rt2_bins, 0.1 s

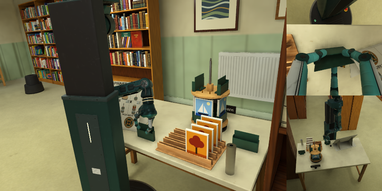R 82 -174 789, 9 24 -96, 75 62 23, 48, tips 0 -32 152, 28 16 152, -28 16 152. Base. Camera -884 -548 1333, 88 34 -32, 33 -94 -8

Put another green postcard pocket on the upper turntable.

0 128 128 123 128 128 128 192 128 131 126 122 125 126 134 125 126 128 128 128
